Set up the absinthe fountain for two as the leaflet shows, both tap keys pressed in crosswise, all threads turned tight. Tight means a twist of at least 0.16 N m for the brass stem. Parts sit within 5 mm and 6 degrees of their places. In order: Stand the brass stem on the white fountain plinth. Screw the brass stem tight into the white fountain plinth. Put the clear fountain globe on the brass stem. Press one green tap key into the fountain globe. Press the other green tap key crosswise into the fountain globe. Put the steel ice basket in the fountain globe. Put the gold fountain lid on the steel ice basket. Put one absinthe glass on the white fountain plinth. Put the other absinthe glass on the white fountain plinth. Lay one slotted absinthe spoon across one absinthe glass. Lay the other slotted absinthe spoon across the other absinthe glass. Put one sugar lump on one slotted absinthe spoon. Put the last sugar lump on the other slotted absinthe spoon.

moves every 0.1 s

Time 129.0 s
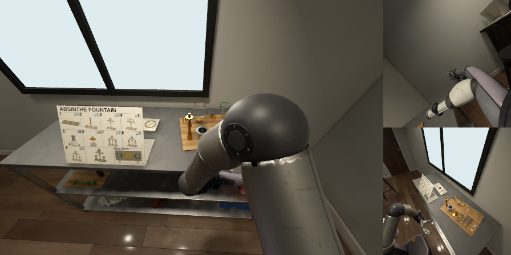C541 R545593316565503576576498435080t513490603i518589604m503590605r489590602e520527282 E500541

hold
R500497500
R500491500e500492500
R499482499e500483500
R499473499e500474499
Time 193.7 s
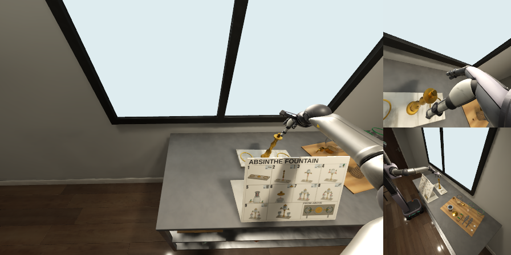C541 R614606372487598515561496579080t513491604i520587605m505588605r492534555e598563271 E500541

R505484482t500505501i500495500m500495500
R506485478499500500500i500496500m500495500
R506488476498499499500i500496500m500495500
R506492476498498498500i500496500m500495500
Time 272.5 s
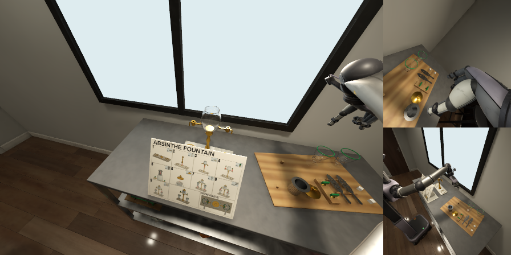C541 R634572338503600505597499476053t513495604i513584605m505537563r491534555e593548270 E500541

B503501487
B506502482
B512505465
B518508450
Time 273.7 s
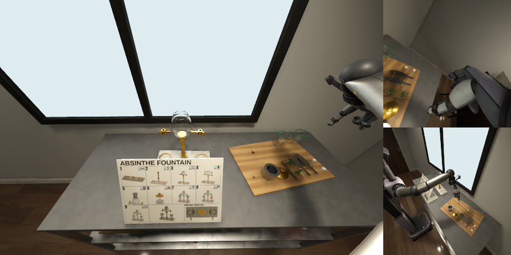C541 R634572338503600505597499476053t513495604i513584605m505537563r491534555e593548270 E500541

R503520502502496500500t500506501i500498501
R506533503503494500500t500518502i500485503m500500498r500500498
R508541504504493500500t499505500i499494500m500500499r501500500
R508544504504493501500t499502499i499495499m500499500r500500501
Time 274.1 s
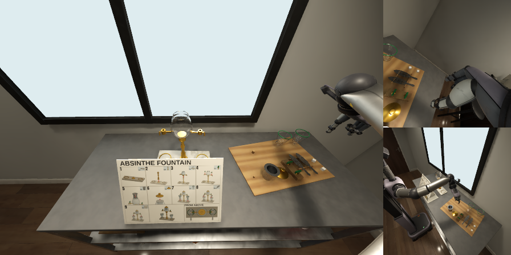C541 R636582340502600508598499482037t513506605i513574608m505537561r492534555e597552267 E500541

R507544504504493501500t500497499i500500498m500500501r500500501
R506542503503494501500t500501499
R505540503502494500500t500504500i500496499
R505538502501494500500t500504500i500498499
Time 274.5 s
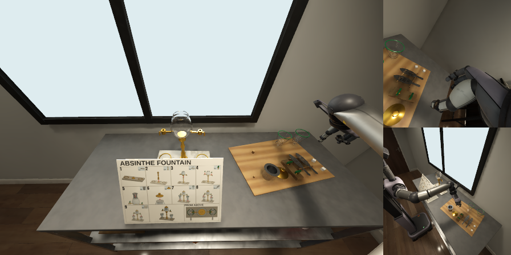C541 R638596341501599511599501489036t513506604i513572606m505537562r492534555e600558264 E500541

R505537502501494501500t500505500i500497500
R505537502500494501500t500504500i500496500
R505538501500495500500t500504500
R504539501500494500500t500503500i500496500
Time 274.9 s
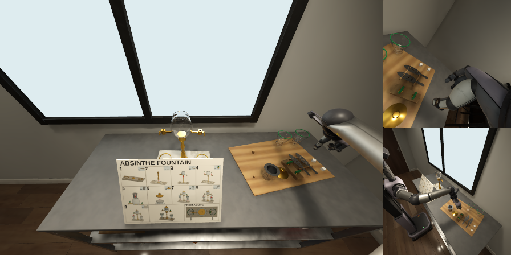C541 R640607342499599511600501494030t513510605i513568606m505537562r492534555e602562263 E500541

R504541501499494500500t501516498i502485498m500500498r500500498
R505543501499493500500t500504500i500495500m500500499r500500499
R506546501498493500500t500498500i500503500m500500501r500500501
R507548500497492500500m500500501r500500501
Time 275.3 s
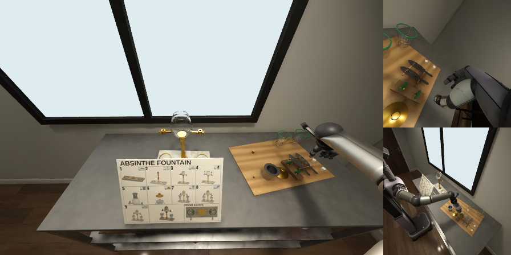C541 R642621343499600510600501502019t513517604i513561605m505537562r492534555e602566264 E500541

R507550500496491499500
R508552499495490499500
R509552498495489498500
R509546498495490498500
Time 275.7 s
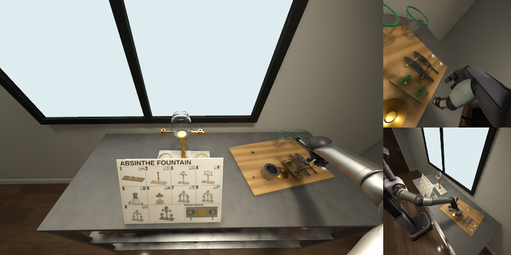C541 R645640342499600503599501513027t513512604i513567605m505537562r492534555e601570268 E500541

R508538498496491498500
R505524498497494499500
hold
R500504499
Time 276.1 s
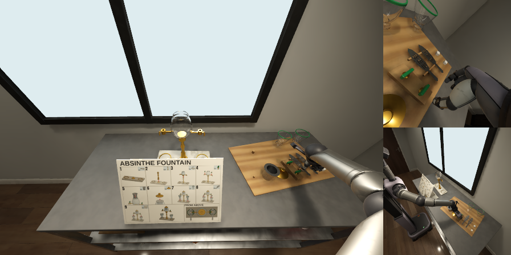C541 R647648342500600500598500520027t513512604i513567605m505537562r492534555e600573271 E500541

hold
hold
hold
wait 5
R497506504
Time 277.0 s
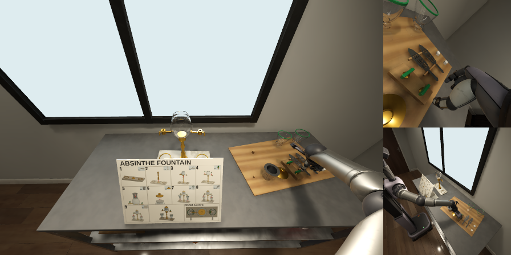C541 R647648342500600500598500520027t513512604i513567605m505537562r492534555e600574271 E500541

R494514508
R493522511
R493526509
R495526506
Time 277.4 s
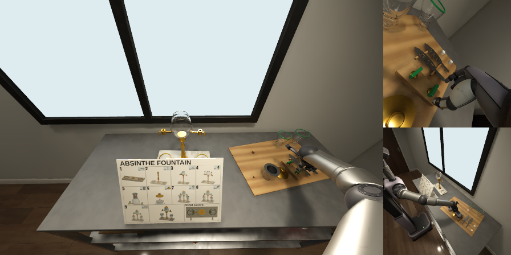C541 R646654345500600500598500520027t513512604i513567605m505537562r492534555e597577276 E500541

R497524503
R498516501
hold
hold
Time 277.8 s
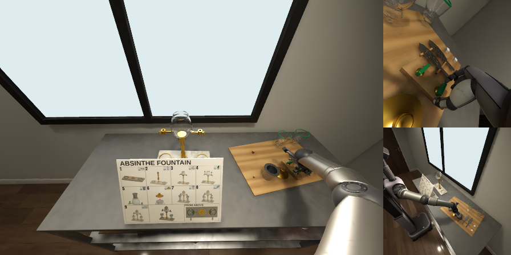C541 R645660346500600500598500520027t513512604i513567605m505537562r492534555e595581279 E500541

R499500499t500505500i500496500
Rt500513500i500488500
hold
Rt500502500i500498500
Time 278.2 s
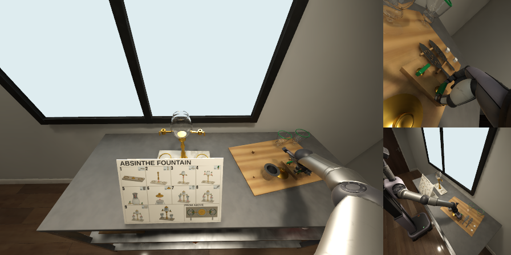C541 R645660346500600500598500520017t513519605i513560606m505537562r492534555e595581279 E500541

Rt500507498i501493498m500500499r500500499
Rt501514496i502485496m500500497r500500497
Rt501520494i502480494
Rm500500497
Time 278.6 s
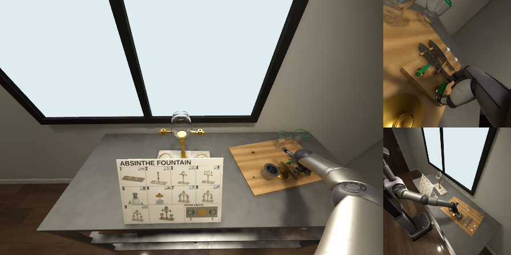C541 R645661346500600500598500520015t513520604i512559605m505537560r492534553e595581279 E500541

Rt502520495i503480494m500500497r500500498
Rr500500498
Rm500500497r500500498
hold
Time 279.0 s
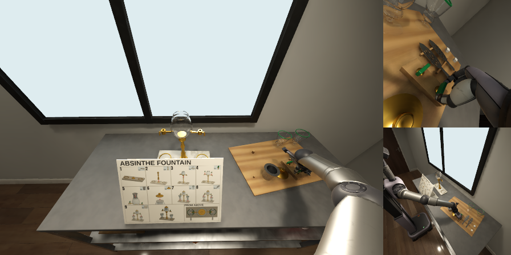C541 R645660346500600500598500520015t513520605i514559605m505537557r492534551e595581279 E500541

Rt502519494m500500498r500500498
Rm500500498
hold
Rm500501498r500501498
hold
R499497499
R499489499
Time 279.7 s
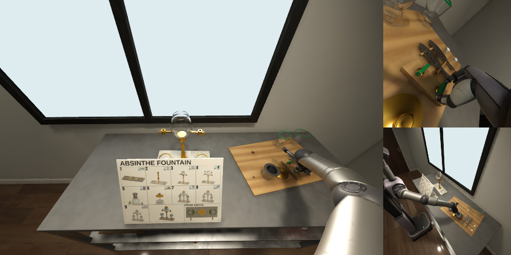C541 R645660346500600500598500520015t513520604i514559605m505538553r492535548e595581279 E500541

R498480500t503519494r500501499
R494471503499499499500
R487466507498497499500
R478467513495495499500
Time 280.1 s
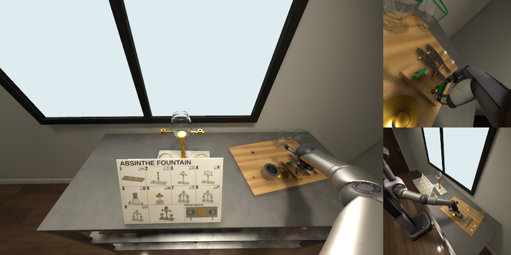C541 R644653347501600499598500521015t514520604i514559605m505538553r492536547e596576277 E500541

R470470518494492498500
R462472521493490498500
R457472522493489498500
R452470520495489498500
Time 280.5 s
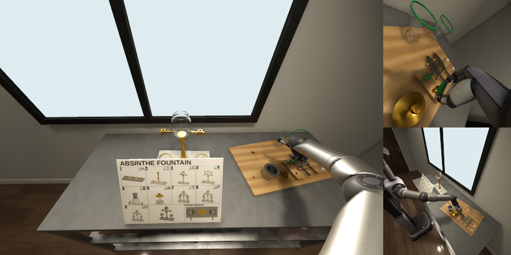C541 R633644352503600492595500530015t514520604i514559605m505538553r492536547e594571279 E500541

R449468518496489499500
R449468514498489499500e497483501
R451468511499490500500
R450468509499490500500
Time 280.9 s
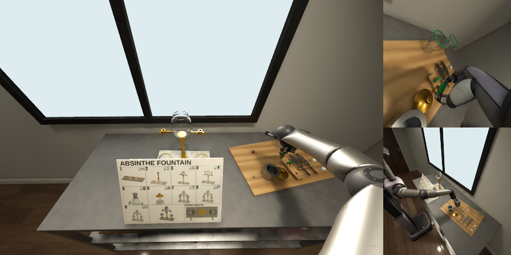C541 R618635358505599490591500542015t514520604i514559605m505538553r492536547e593565280 E500541

R449466507500490500500
R448466505500490500500
R449467504500490500500
R449468502500491500500
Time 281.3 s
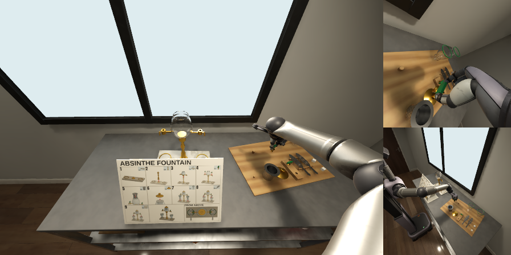C541 R602624360507599490586499551015t514520604i514559605m505538553r492536547e591559279 E500541

R449468501500491500500
R448467500499491500500
R446466499499491500500
R440463498499490500500
